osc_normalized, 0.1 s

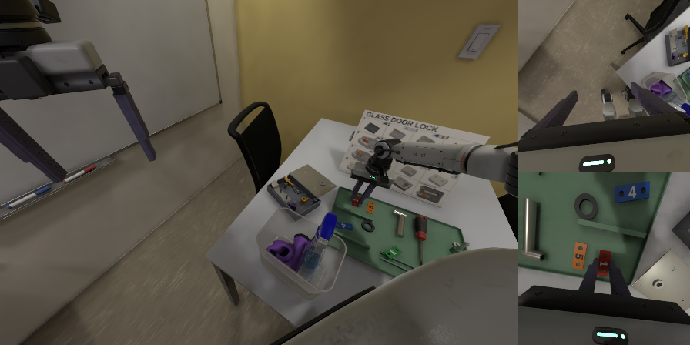R 408 -594 17, 1 0 -100, 76 65 1, 25. L 465 121 407, 0 0 -100, 0 -100 0, 128. Base. Head -23 43. Camera 146 -32 599, 67 -29 -68, -39 -92 0

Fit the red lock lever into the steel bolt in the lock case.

[0.000, 0.000, 0.015, 0.000, 0.000, 0.000, 0.74, 0.000, 0.000, 0.000, 0.000, 0.000, 0.000, -1.00, 0.000, 0.000, 0.000, 0.000, 0.000]
